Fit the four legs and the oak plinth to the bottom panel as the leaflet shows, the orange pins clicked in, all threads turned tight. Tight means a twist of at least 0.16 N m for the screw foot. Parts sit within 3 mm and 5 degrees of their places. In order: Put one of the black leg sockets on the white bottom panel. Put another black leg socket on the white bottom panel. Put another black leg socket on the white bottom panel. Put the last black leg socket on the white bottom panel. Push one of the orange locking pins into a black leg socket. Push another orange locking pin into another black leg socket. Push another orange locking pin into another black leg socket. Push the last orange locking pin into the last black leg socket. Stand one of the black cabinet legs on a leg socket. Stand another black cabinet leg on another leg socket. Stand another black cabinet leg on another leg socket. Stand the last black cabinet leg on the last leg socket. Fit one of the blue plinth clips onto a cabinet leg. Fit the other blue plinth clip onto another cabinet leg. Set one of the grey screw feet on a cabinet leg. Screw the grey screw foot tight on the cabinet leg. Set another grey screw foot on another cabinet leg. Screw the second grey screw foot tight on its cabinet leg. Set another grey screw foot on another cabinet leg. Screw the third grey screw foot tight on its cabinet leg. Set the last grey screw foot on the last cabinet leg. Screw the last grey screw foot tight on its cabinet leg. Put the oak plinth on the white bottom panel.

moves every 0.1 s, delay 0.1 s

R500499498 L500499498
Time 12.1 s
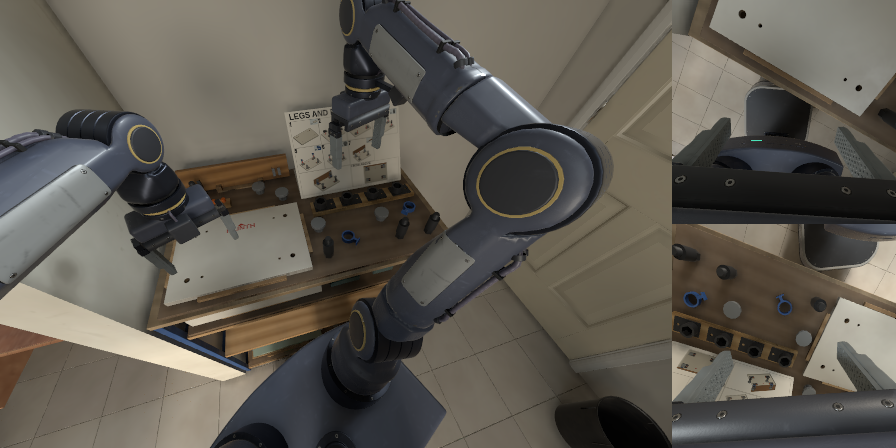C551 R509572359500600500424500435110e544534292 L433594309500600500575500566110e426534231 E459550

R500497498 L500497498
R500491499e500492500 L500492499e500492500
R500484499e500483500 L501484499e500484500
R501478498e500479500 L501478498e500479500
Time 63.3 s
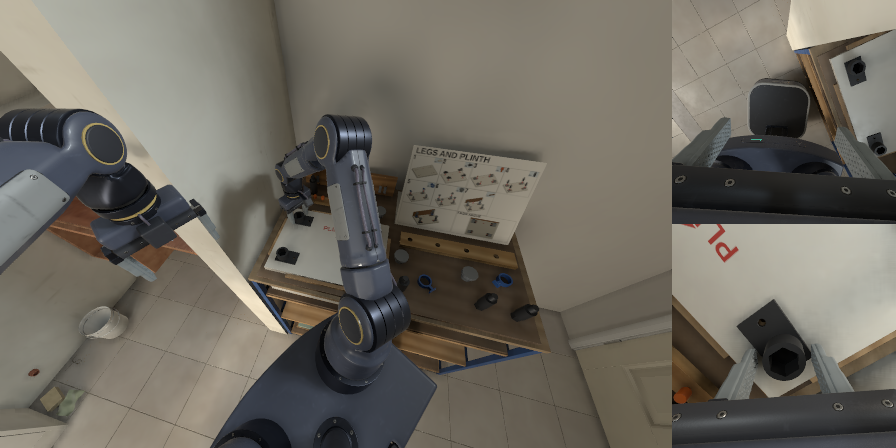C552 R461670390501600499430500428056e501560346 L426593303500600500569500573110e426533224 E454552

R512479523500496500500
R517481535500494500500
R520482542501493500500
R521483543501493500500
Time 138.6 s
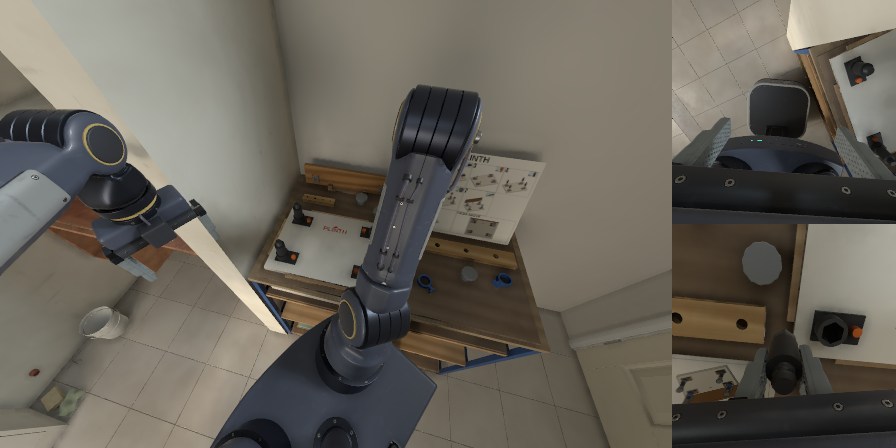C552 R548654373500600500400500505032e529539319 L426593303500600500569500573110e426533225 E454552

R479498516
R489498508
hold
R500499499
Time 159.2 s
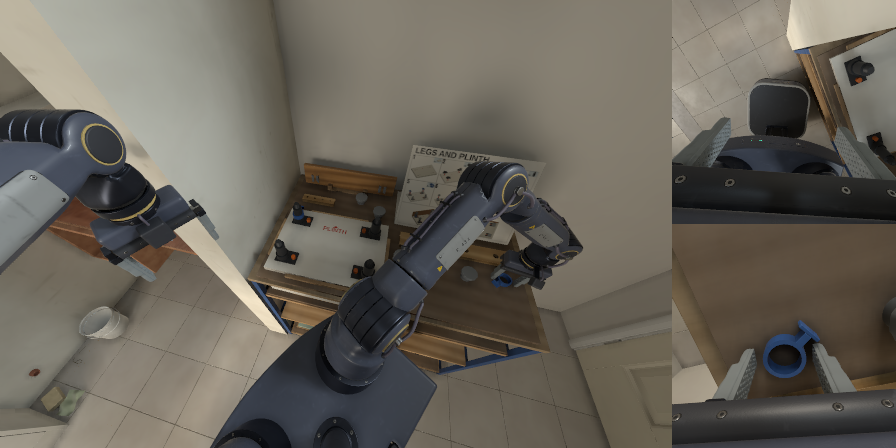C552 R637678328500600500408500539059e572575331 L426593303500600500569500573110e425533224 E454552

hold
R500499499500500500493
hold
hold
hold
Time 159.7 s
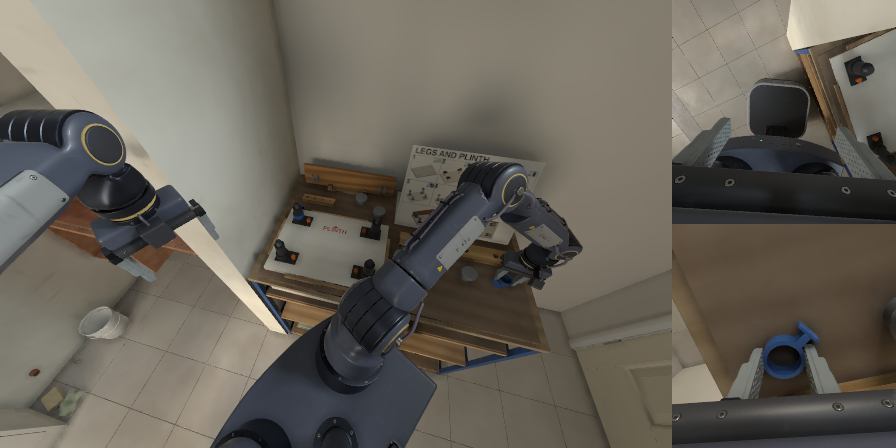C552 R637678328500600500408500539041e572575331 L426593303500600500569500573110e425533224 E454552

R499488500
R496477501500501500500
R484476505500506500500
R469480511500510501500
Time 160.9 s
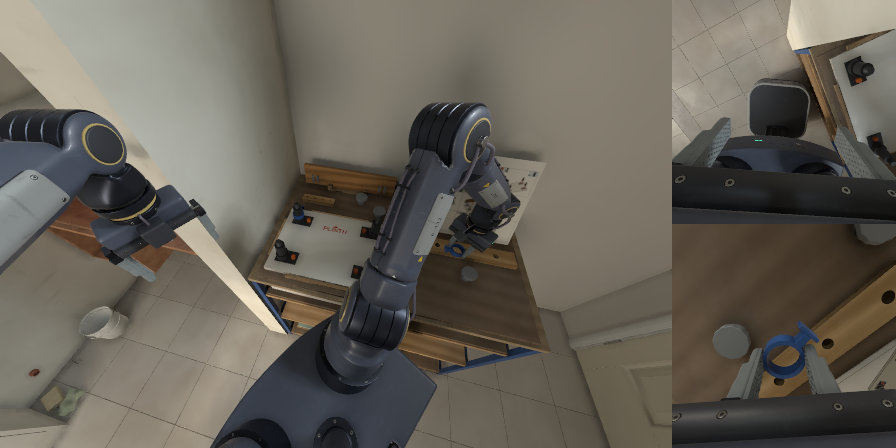C552 R593658346500600501442500581041e540547328 L426593303500600500569500573110e426533224 E454552

R451487521500536500500
R456488519500540500500
R457488519500544501500
R456488519500546501500e482492489
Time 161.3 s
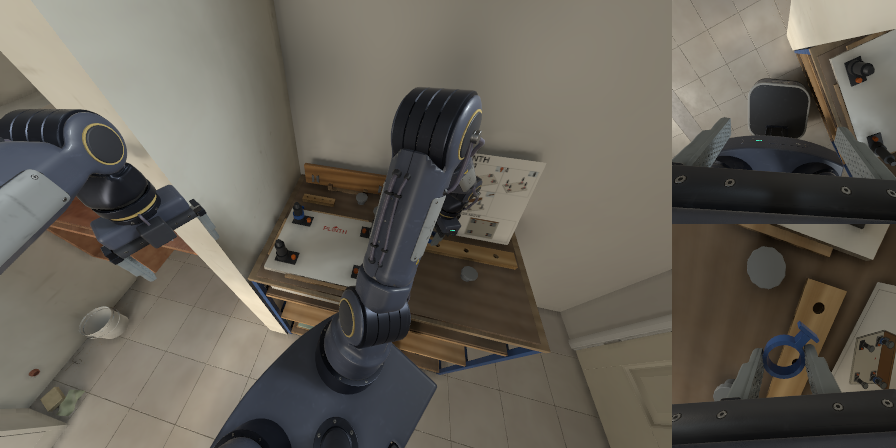C552 R573653355501600500493500600041e530539320 L426593303500600500569500573110e426533225 E454552

R456488519500546501500e479493492
R454488519500547501500e473496497
R452487520500549500500
R460489517501541500500
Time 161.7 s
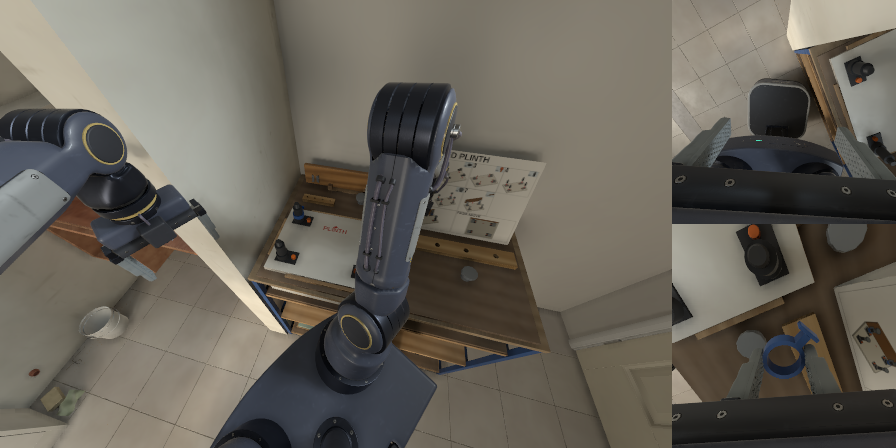C552 R553647364500600500560500580041e520537317 L426593303500600500569500573110e426533225 E454552

R472492512501529500500
R485496506500517501500
hold
R500499499
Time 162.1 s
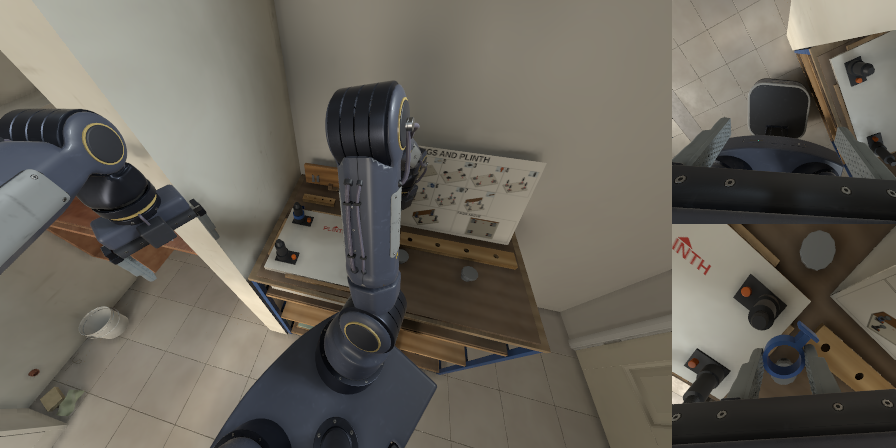C552 R543645369500600500585500552041e508538318 L426593303500600500569500573110e426533224 E454552

hold
hold
hold
R490500502503500501500
R481502504506499503500
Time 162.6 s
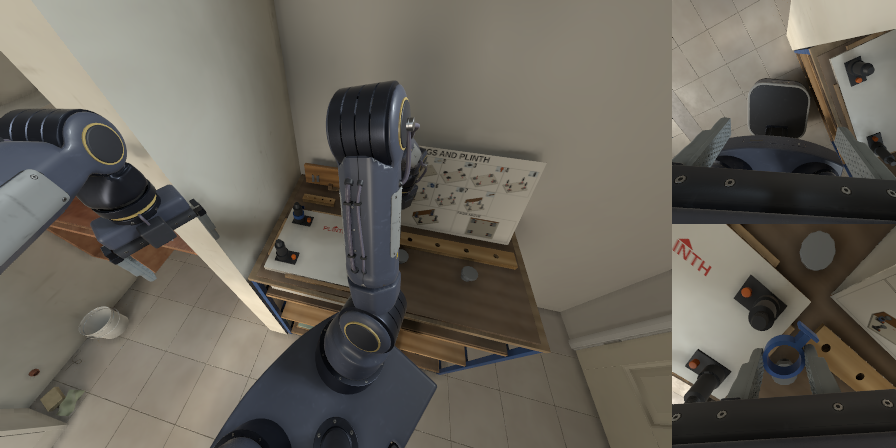C552 R543645369500600500585500552041e508538318 L426593303500600500569500573110e426533224 E454552

R479506505508499504500
R482510504508499505500
R489513502508499506500
R496515500508500505500
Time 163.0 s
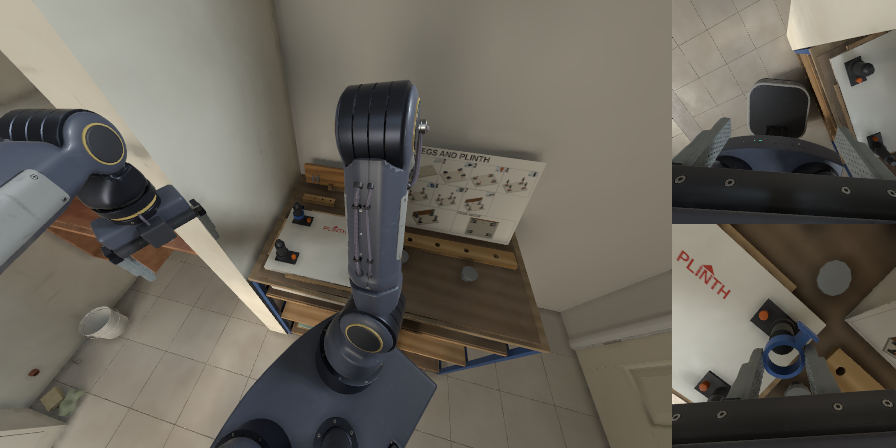C552 R534649372493599511584500554041e510536316 L426593303500600500569500573110e426533225 E454552

R500513499505501503500
R501508498502500501500
R499504500
R498502501
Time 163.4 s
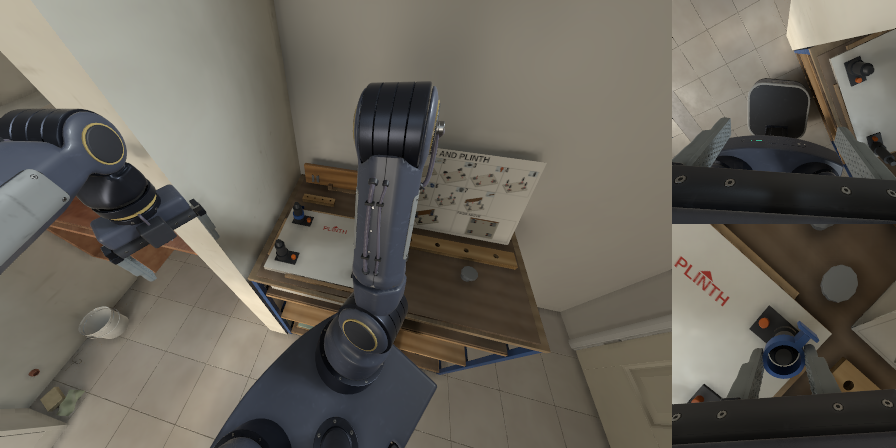C552 R534654372489598517585500553041e516537317 L426593303500600500569500573110e426533225 E454552

R499502500496500497500
R500504499491500494500
R500504499489500493500
R501504498489500493500
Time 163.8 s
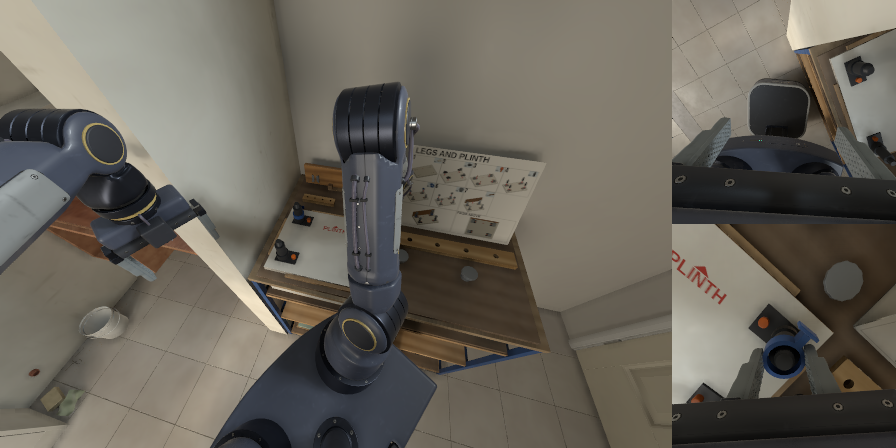C552 R533656372495600508585500553041e509539321 L426593303500600500569500573110e426533225 E454552

R501502498493500495500
hold
hold
hold
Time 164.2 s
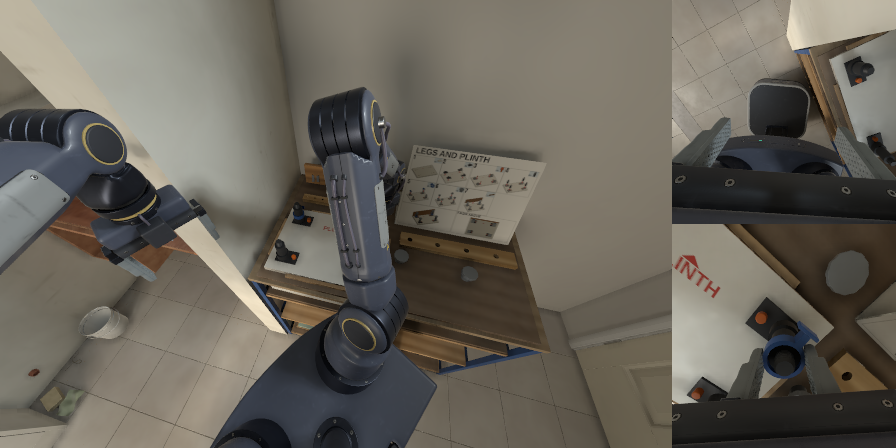C552 R534657372501600500585499553041e501543326 L426593303500600500569500573110e426533224 E454552

hold
R499506499
R500513499
R501517498
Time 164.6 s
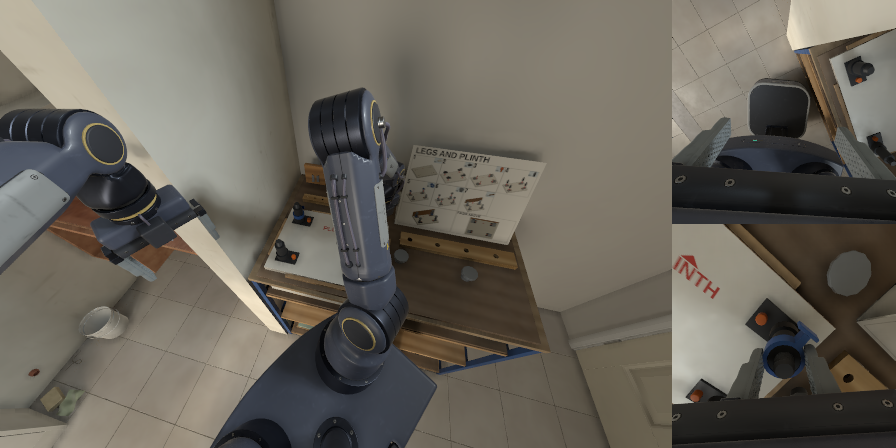C552 R533660372501600500584499553041e501544328 L426593303500600500569500573110e426533224 E454552

R500516498
R500513499
R500509499
R500504499
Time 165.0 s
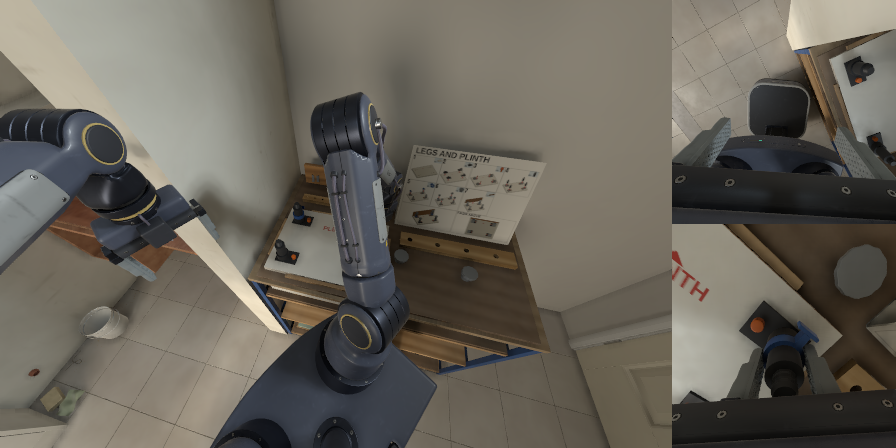C552 R534666372501600500585499553041e501547332 L426593303500600500569500573110e426533224 E454552

hold
hold
R500500498500500500518
hold
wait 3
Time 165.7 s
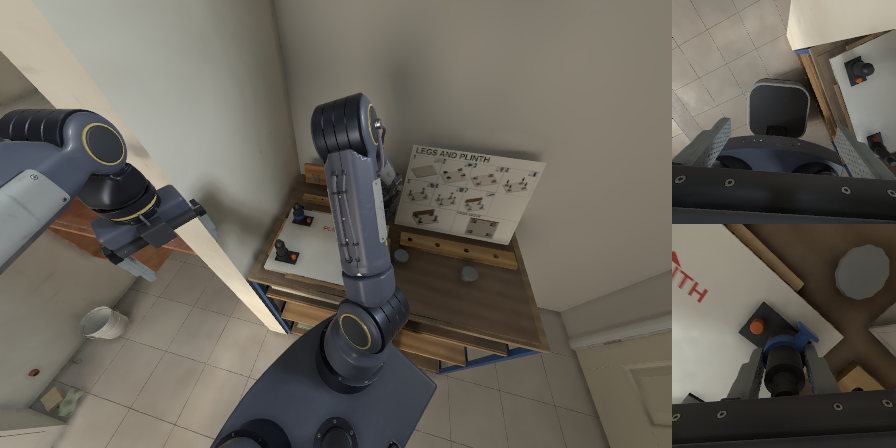C552 R533666372501600500585499553045e501548333 L426593303500600500569500573110e426533224 E454552

hold
hold
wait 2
R500489499
R500477499
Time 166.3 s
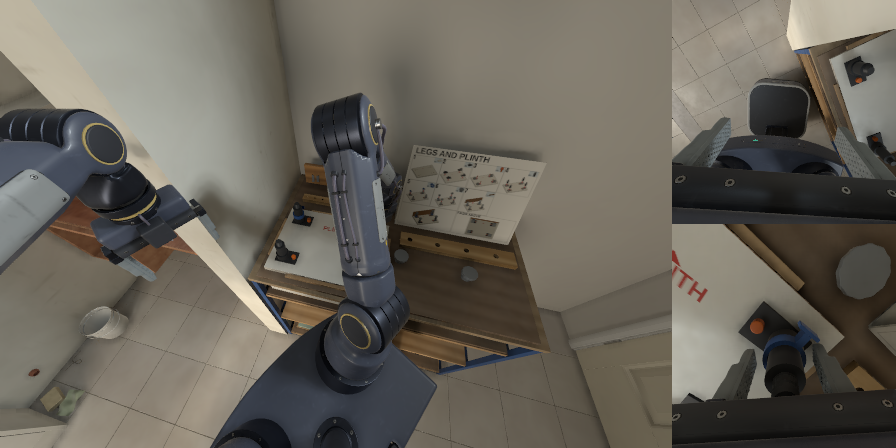C552 R533666372501600500585500553059e501548333 L426593303500600500569500573110e426533224 E454552

R500470499
R501467498500499500509
R507470495500493500500
R515477491500485500500
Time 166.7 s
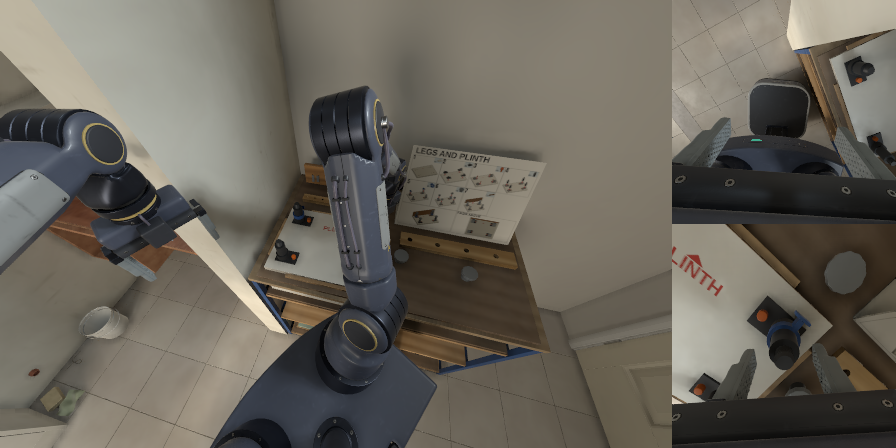C552 R534653372501600500583499555059e502542325 L426593303500600500569500573110e426533224 E454552

R530490482500470500500
R543499474500456500500
R549502472500450500500
R548502472500450500500
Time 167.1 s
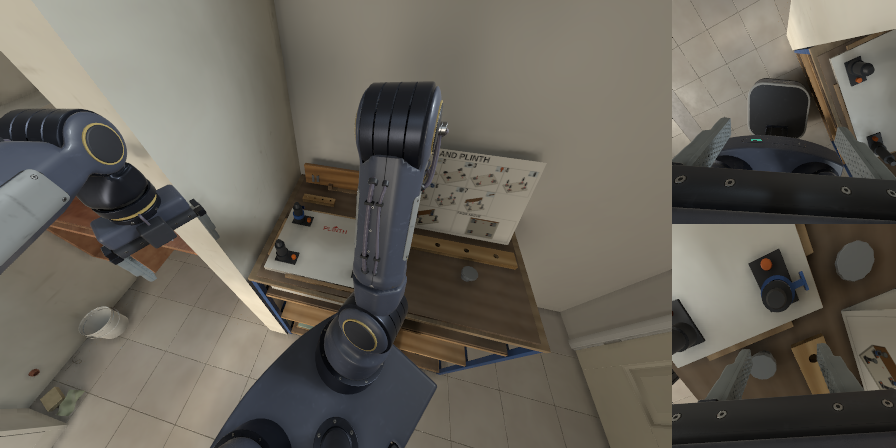C552 R548650364500600500545500589068e516536316 L426593303500600500569500573110e426533224 E454552

R545502474500452499500
R541502476500456499500
R542502476500456499500
R540501476500457499500
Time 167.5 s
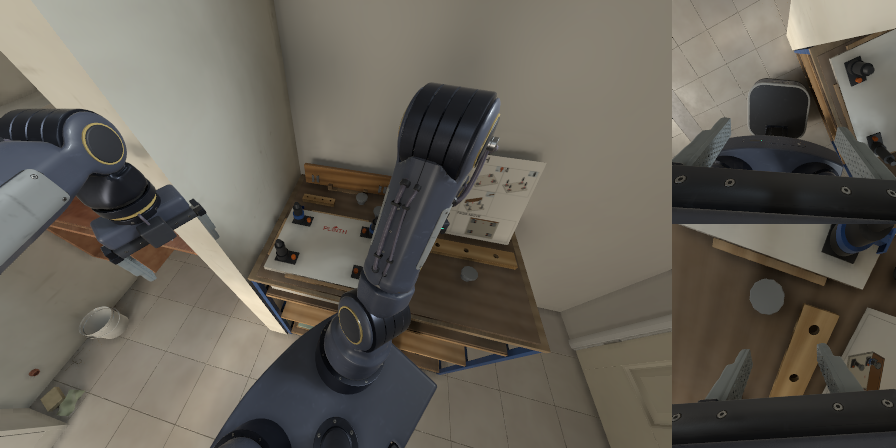C552 R568651353500600501476499597068e530536312 L426593303500600500569500573110e426533225 E454552

R541502476499457499500
R541502476499457500500
R541502476500457500500
R542502475500456499500
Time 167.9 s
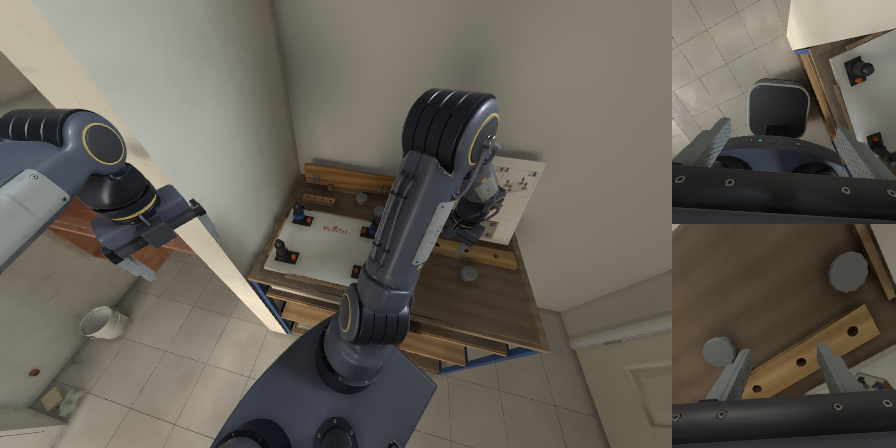C552 R586652343500600500422500563068e533539318 L426593303500600500569500573110e426533225 E454552

R542502475500456499500
R540502476500458500500
R532501480500466500500
R523500485500475499500
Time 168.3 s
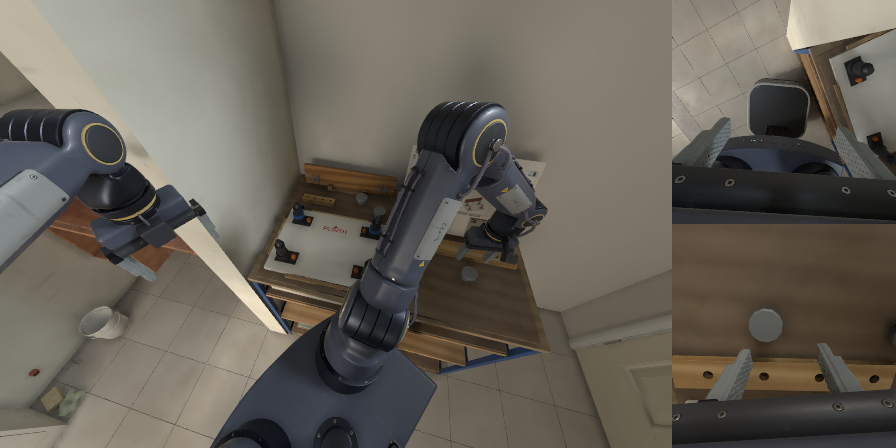C552 R603653333499600500400499505068e542545324 L426593303500600500569500573110e426533225 E454552

R510500492500488499500
hold
hold
R500499499
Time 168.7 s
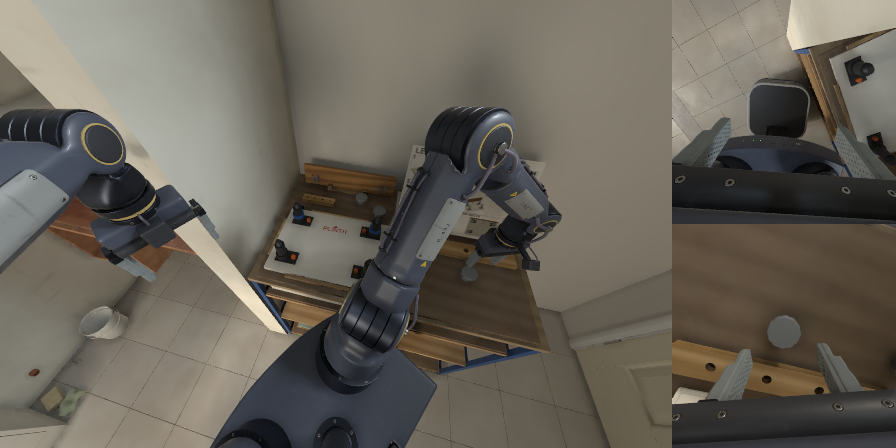C552 R607653331500600500401500489068e546547325 L426593303500600500569500573110e426533225 E454552

R500502499
R500511499
R500521499
R500529499
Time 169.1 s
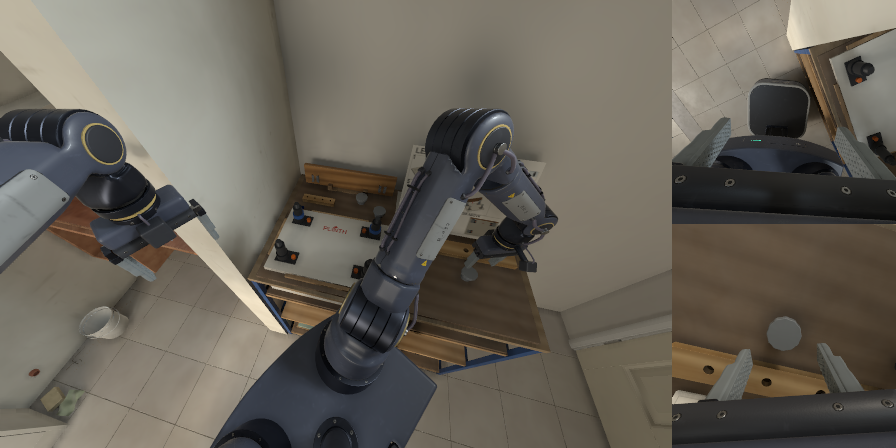C552 R607657331500600500401500490068e546548326 L426593303500600500569500573110e426533225 E454552

R500531500
R500526499
R499520499
R499517499
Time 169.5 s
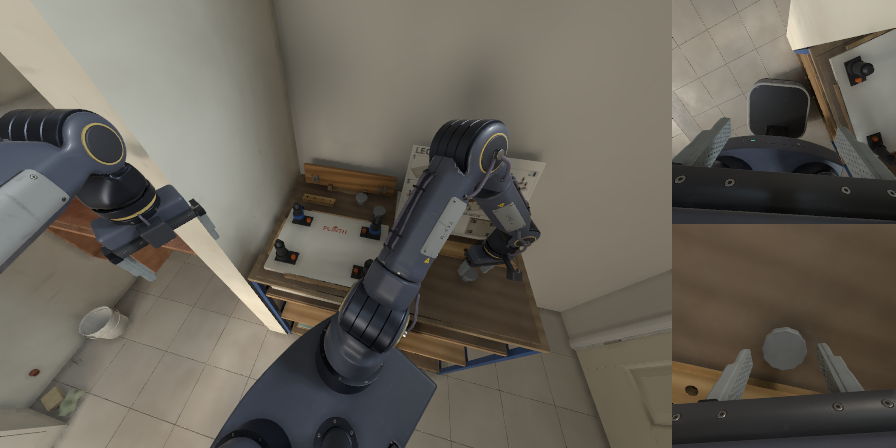C552 R607669331500600500401500490068e551555331 L426593303500600500569500573110e426533224 E454552

R500514499500499500500
R500507499
hold
hold
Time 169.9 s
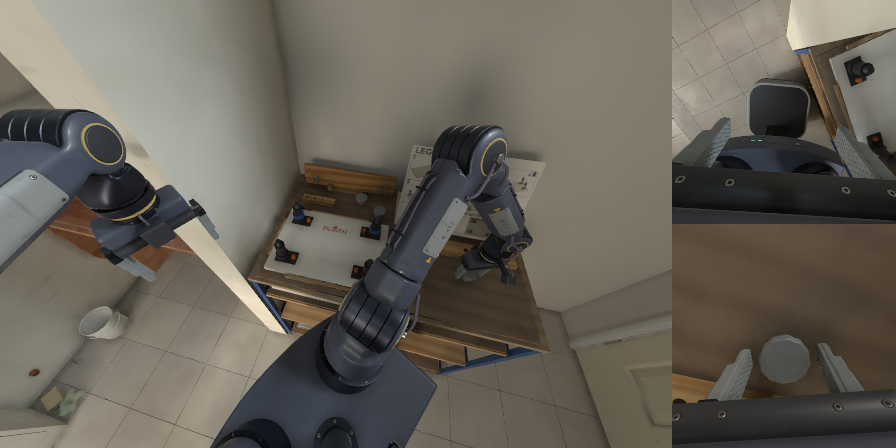C552 R607674331500600500401500489068e554558333 L426593303500600500569500573110e426533224 E454552

R500499499500500500476
hold
hold
hold
hold
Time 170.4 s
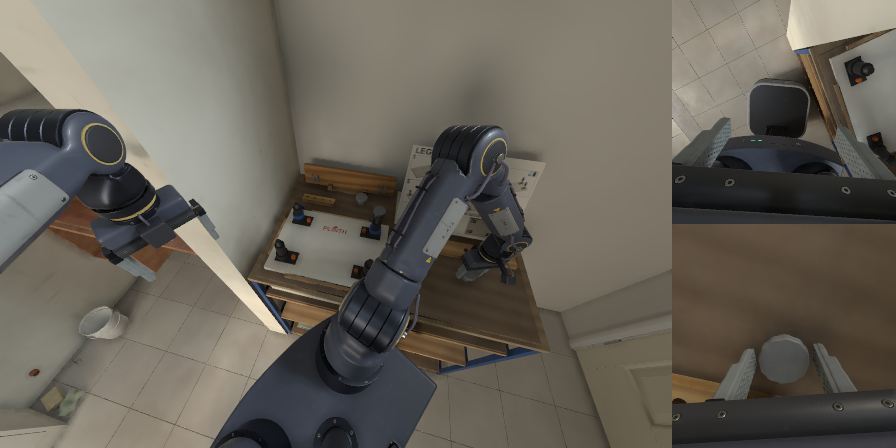C552 R607674331500600500401500489052e554558333 L426593303500600500569500573110e426533224 E454552

hold
hold
R500499499500500500493
R500499499500500500504
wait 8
R499489499
R498479498500499500500
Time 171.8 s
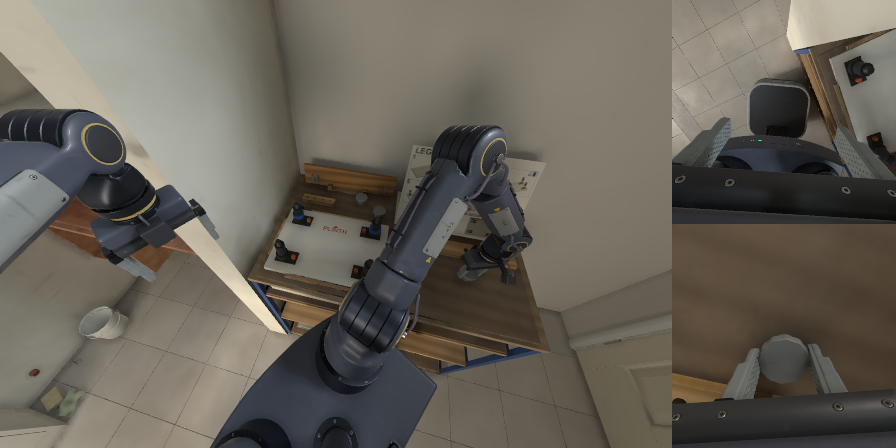C552 R607674331500600500401500489048e554558333 L426593303500600500569500573110e426533224 E454552

R489476496501490500500
R478478494500479500500
R464478490500466500500
R454479488500457500500
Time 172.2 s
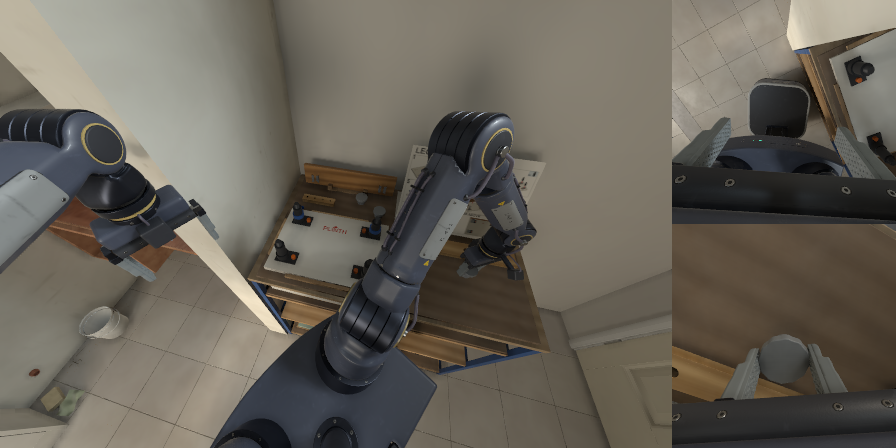C552 R601664330500600500406500467048e548550327 L426593303500600500569500573110e426533224 E454552

R449478486500453500500
R449479486499452500500
R449480488499452500500
R448480489500450501500
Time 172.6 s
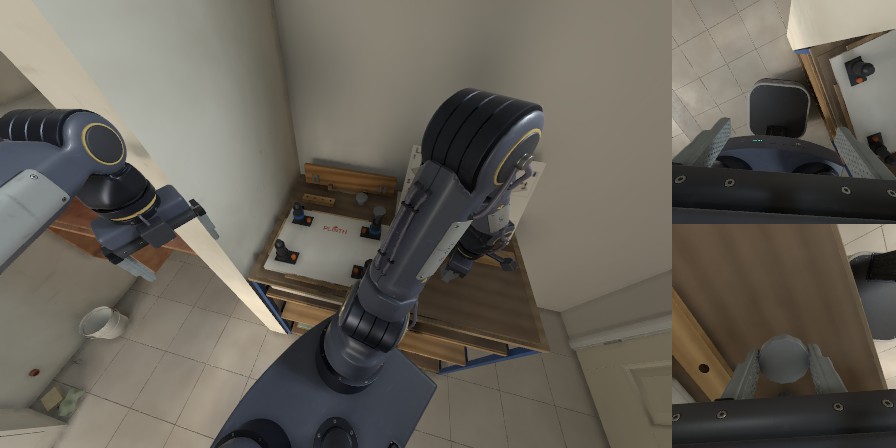C552 R579655324501600500450500413048e537535306 L426593303500600500569500573110e426533225 E454552

R447481490500449501500
R446483493499450500500
R445486497500453500500
R445488500500457501500
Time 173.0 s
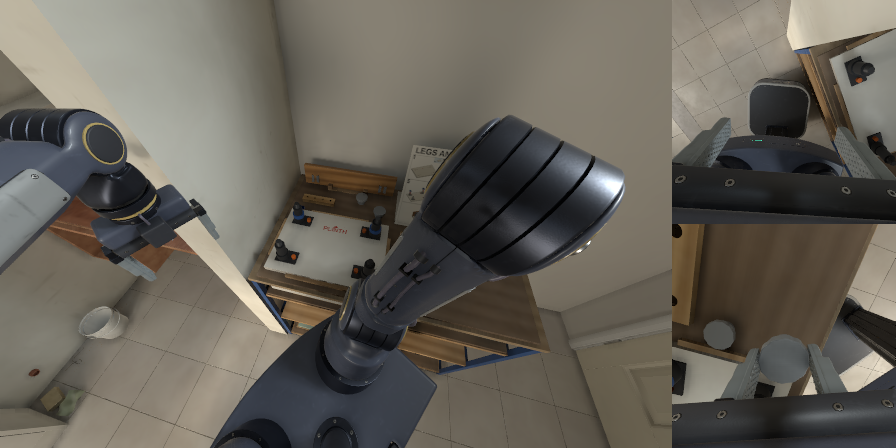C552 R556647321501600500523500403048e529530279 L426593303500600500569500573110e426533225 E454552

R444490502500457501500
R444492505500457501500
R445494507499458501500e519504497
R448495507499460501500e519502510
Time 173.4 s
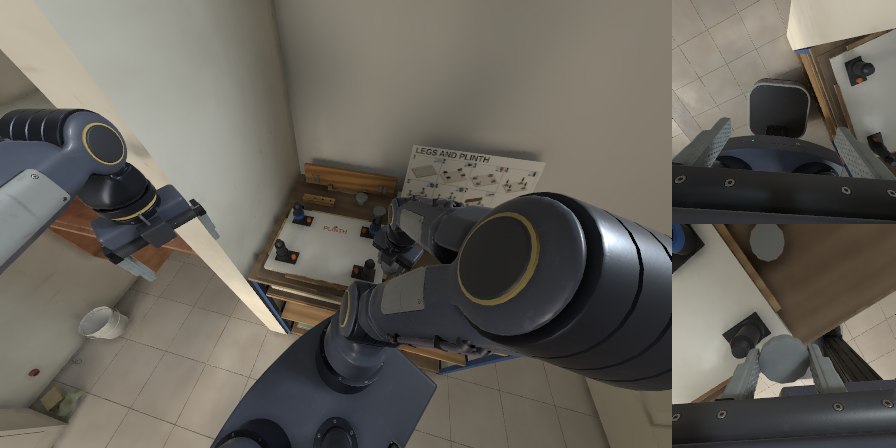C552 R532643323501600501578499438048e532533264 L426593303500600500569500573110e426533225 E454552

R458496505500469501500e517501514
R471497503500479502500e512500514
R484498501499489502500
hold
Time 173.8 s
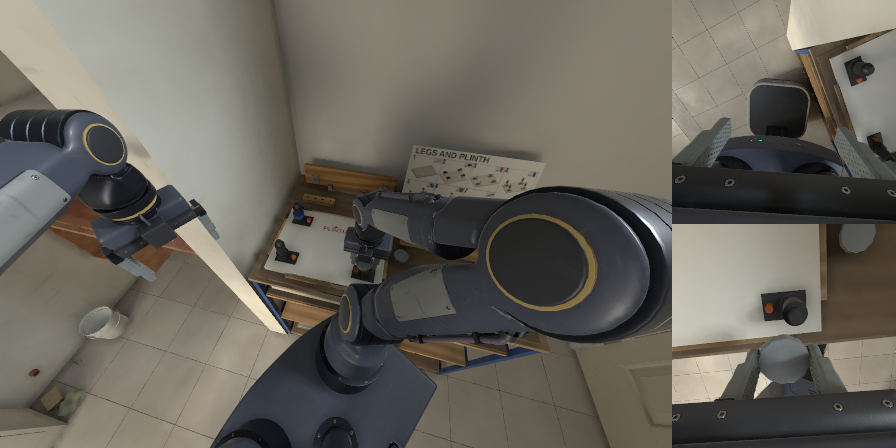C552 R516642325501600501597499476048e539534268 L426593303500600500569500573110e426533225 E454552

R499499500
hold
R501499500
R508500505
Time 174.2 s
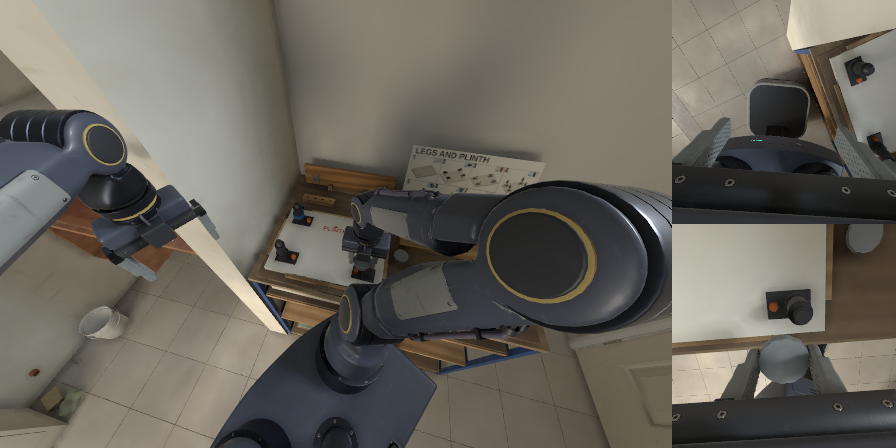C552 R516642325500600500597500476048e539534269 L426593303500600500569500573110e426533225 E454552

R516501511
R518502513
R516503512
R509507506501500499500
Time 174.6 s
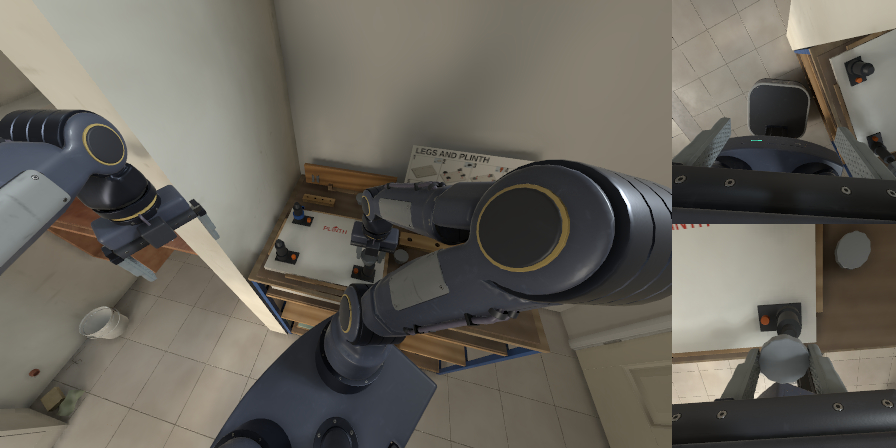C552 R522643330500600500597500476048e538533273 L426593303500600500569500573110e426533225 E454552

R503510501
R501510499
R500509499
R500506499
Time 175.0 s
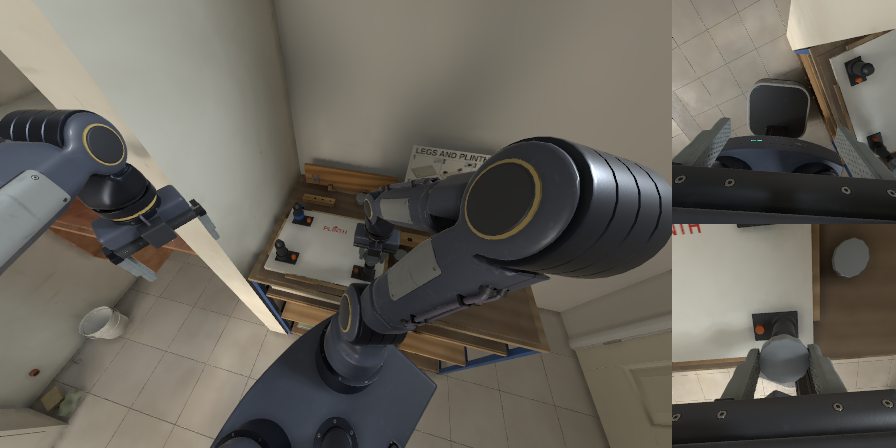C552 R523647331501600500597499476048e538532278 L426593303500600500569500573110e426533225 E454552

hold
hold
R500500499500524500500
R500500499500547501500
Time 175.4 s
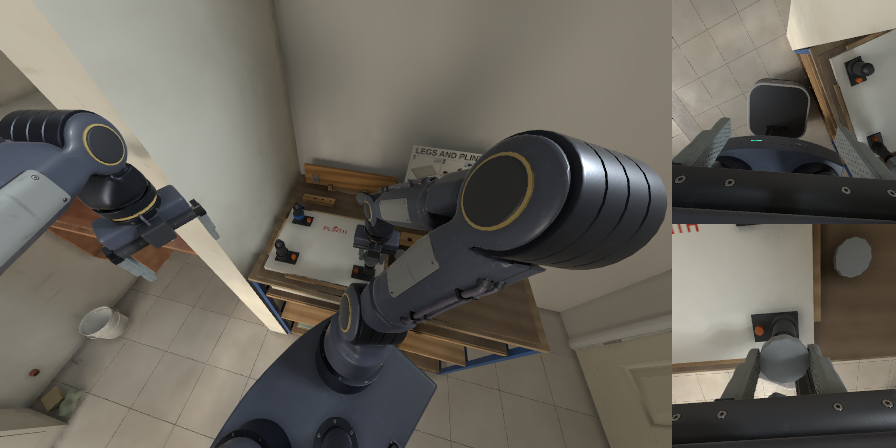C552 R523648331501600500596500472048e537532280 L426593303500600500569500573110e426533225 E454552

R500500499501556501500
R500500499501557500500e487497500
R500500499500556500500
R500500500500556501500
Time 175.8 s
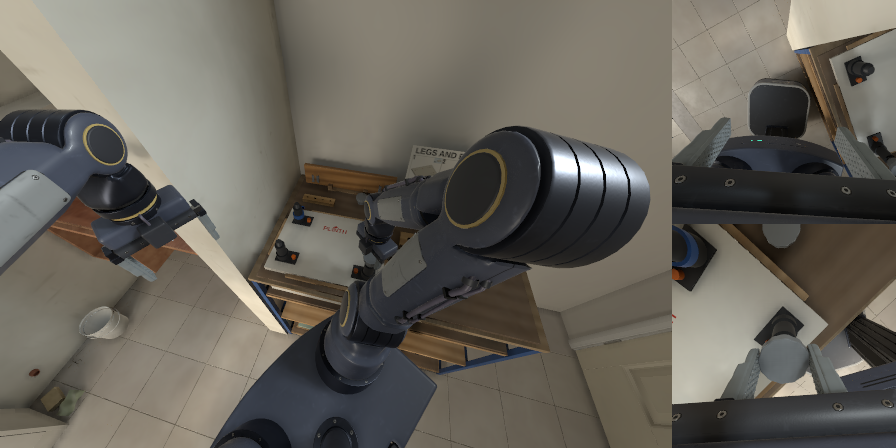C552 R523648331501600500543500410048e533531280 L426593303500600500569500573110e426533225 E454552

R500500499500555501500
R500500499500556500500
R500500499501555500500e487498501
R500500499501557500500
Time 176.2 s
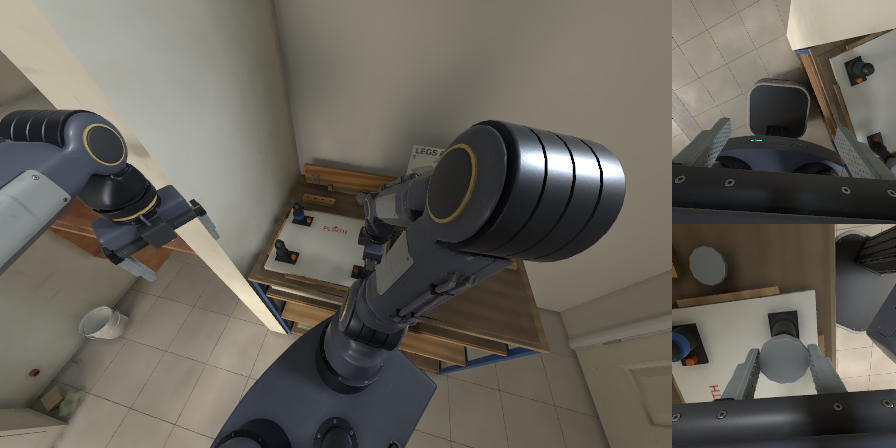C552 R523648331500600500461500408048e530530280 L426593303500600500569500573110e426533225 E454552

R500500499500556500500
R500500500500555500500
R501500500501556501500e486499502
R501500499501555501500
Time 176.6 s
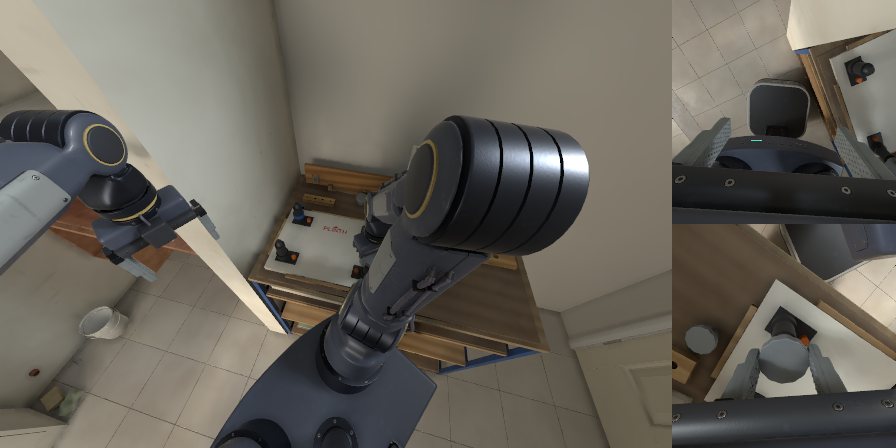C552 R523649331500600500405500468048e524530281 L426593303500600500569500573110e426533225 E454552

R500500499500556500500
R500500499500556500500
R500500499500556500500e481500503
R500500499500557501500
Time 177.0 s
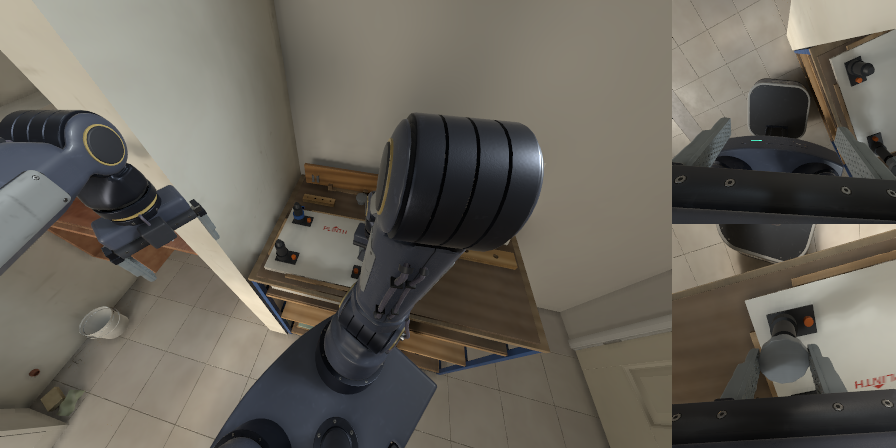C552 R523649331500600500413500550048e518529282 L426593303500600500569500573110e426533225 E454552

R500500499501556501500
R500500499501555500500e477502505
R500500499501556500500
R500500500501556501500
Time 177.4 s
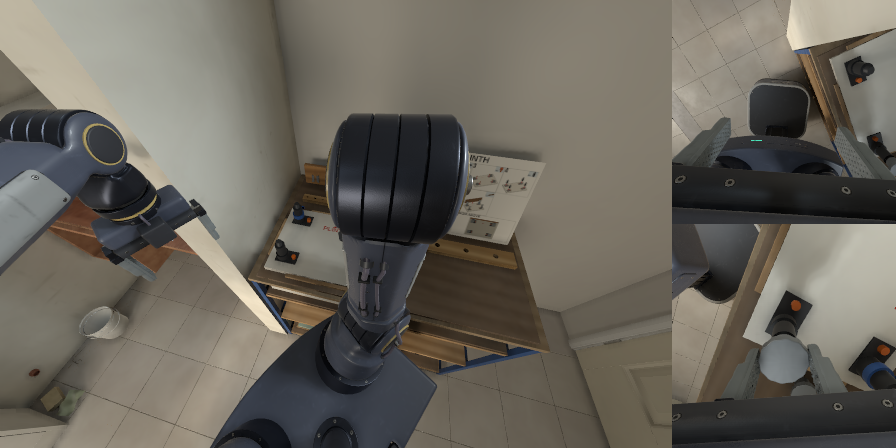C552 R523649331500600500481500598048e508530284 L426593303500600500569500573110e426533225 E454552

R500500500501555501500e472506508
R500500500500555500500e477505506
R500500500500557500500e489503503
R500500499501552500510e497501500
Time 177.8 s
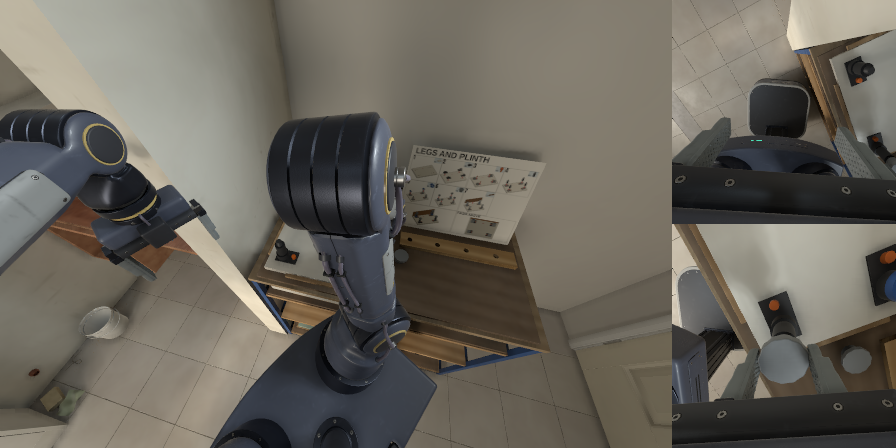C552 R524649331500600500560500580048e498531287 L426593303500600500569500573110e426533225 E454552

R501500499501532500508
R501500499501511500500
hold
R500500499500500500500
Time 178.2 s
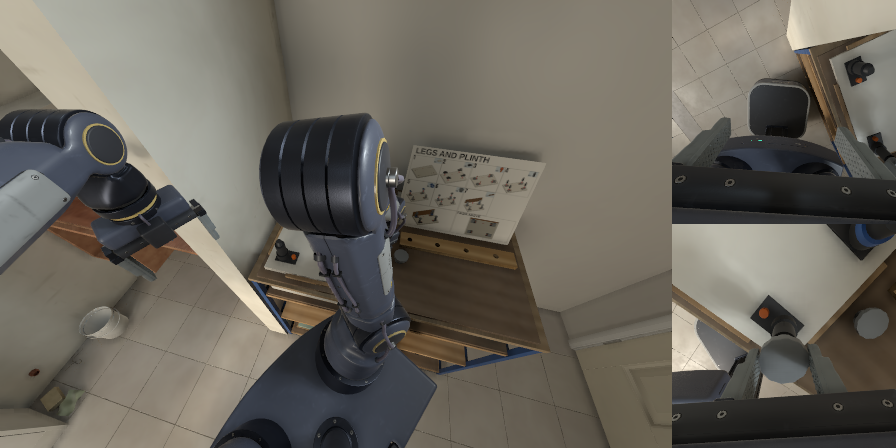C552 R524649331500600501587500550051e496532287 L426593303500600500569500573110e426533225 E454552

R500500499
R501499499500496500500
R501498499500477500500
R500498499500457500500
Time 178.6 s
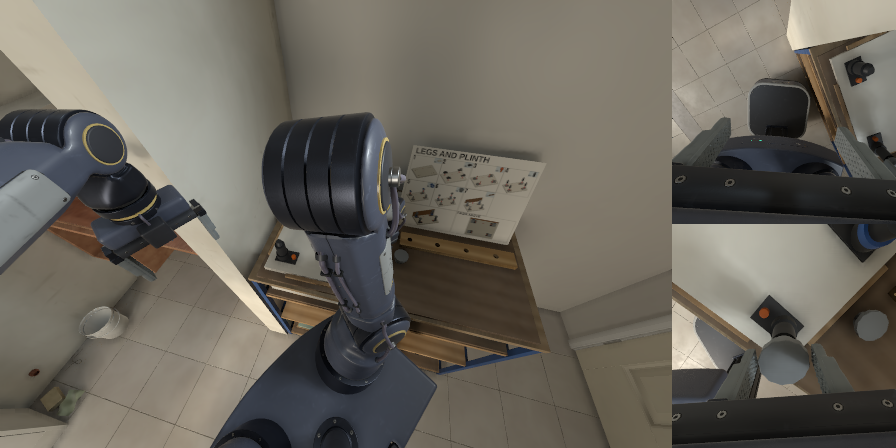C552 R524649331500600500583500556056e497532287 L426593303500600500569500573110e426533225 E454552

R500499499500447500500
R501499499500446500500
R501499499500445500500
R500500499500445500500
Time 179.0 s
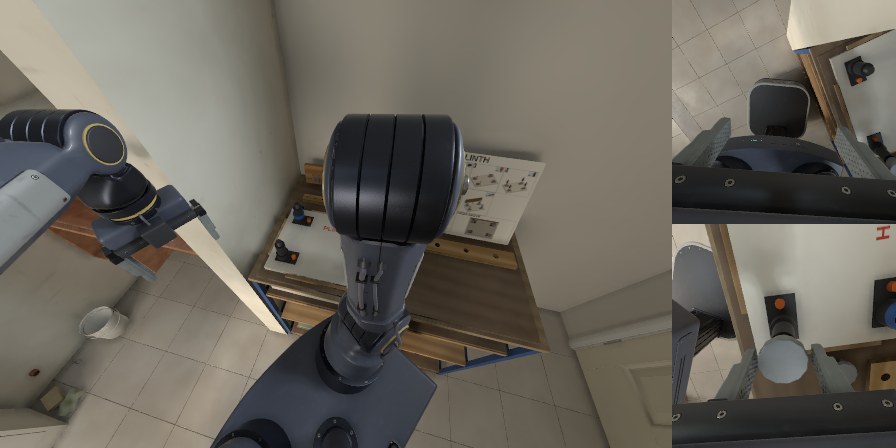C552 R523648331500600500519500598056e508530284 L426593303500600500569500573110e426533225 E454552

R500500499500447500500
R500499499500447499500
R500499498500445499500e513500496
R501500498500446500500
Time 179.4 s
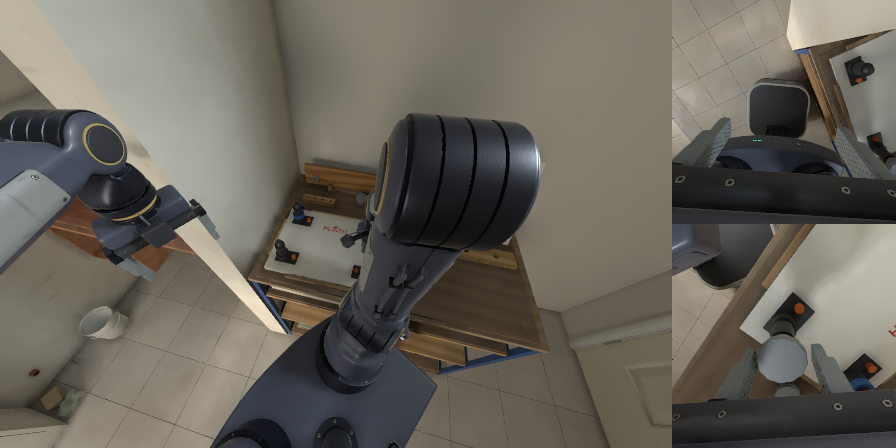C552 R523648331500600500442500581056e518529282 L426593303500600500569500573110e426533225 E454552

R501500499500446500500
R500499499500446500500
R500499499500447500500
R500499499500446500500
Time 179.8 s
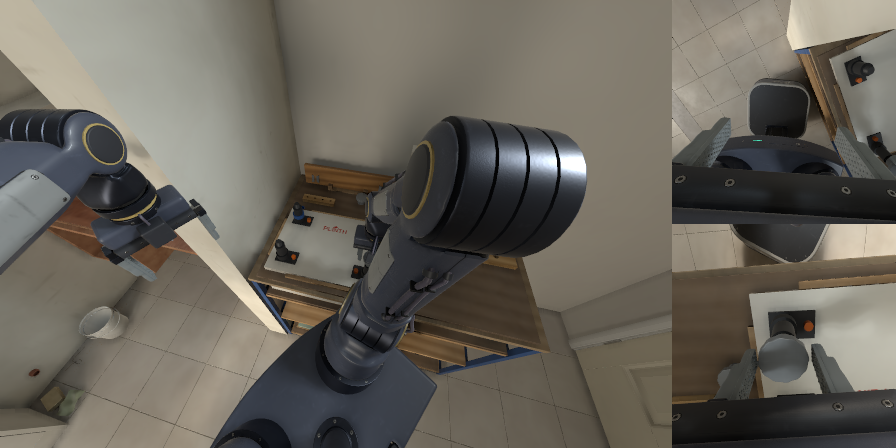C552 R523648331500600500401500512056e524530281 L426593303500600500569500573110e426533225 E454552

R500500499500446499500
R501500499500447499500e507501499
R501499499500447500500
R500499499500446500500
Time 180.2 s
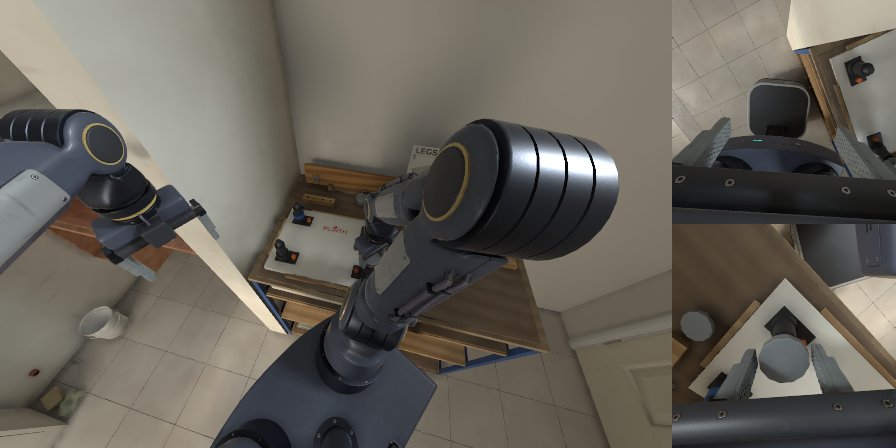C552 R524649331500600500424500435056e529530281 L426593303500600500569500573110e426533225 E454552

R500499499500446500500
R500500499500445500500
R500499499500446500500
R500499498500447500500
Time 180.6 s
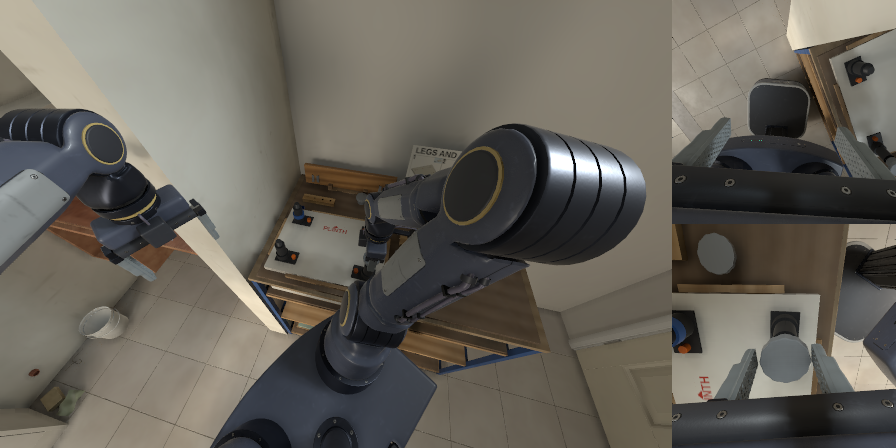C552 R523648331500600500495500400056e533531280 L426593303500600500569500573110e426533225 E454552

R500499499501446500500e506501499
R500500499501446500500
R500500499500445499500
R500499499500449499487
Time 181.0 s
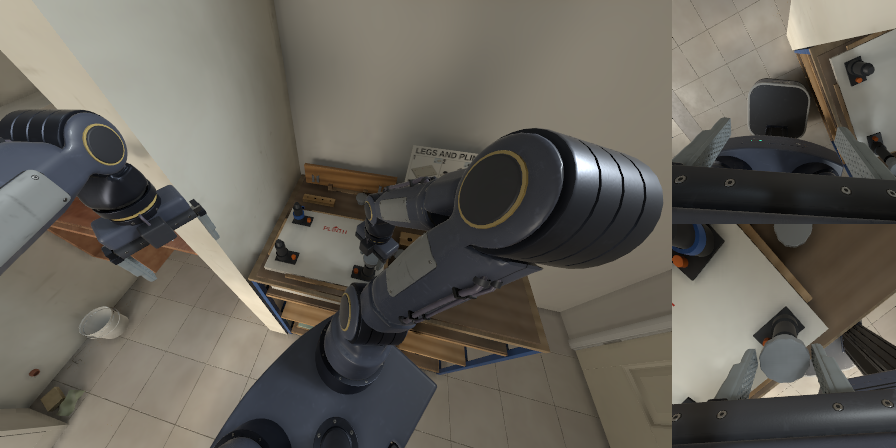C552 R523649331500600500569500428056e537532280 L426593303500600500569500573110e426533225 E454552

R501499500500468500500
R501499499
hold
hold
